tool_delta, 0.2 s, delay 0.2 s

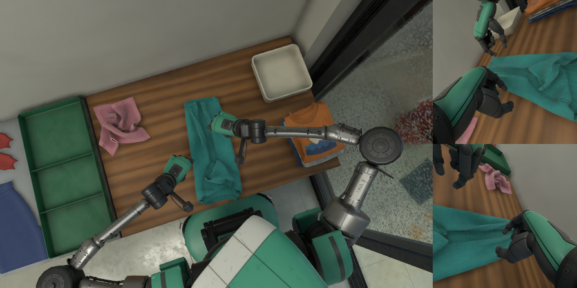R 11 1057 225, -8 99 8, -93 -10 36, 18, tips 15 24 124, 15 70 125, 6 44 74, -10 40 66, -21 39 59. L -105 1058 83, 5 100 5, -50 7 -86, 14, tips 15 -26 124, 15 -68 125, 7 -44 74, -10 -40 66, -22 -39 60. Base. Camera 1164, 0 99 17, 100 0 0

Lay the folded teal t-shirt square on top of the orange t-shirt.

R533455495505503522500t500500500i500500500m500500500r500500500l500500500 L500500501500500500499t500500500i500500500m500500500r500500500l500500499 B500500500
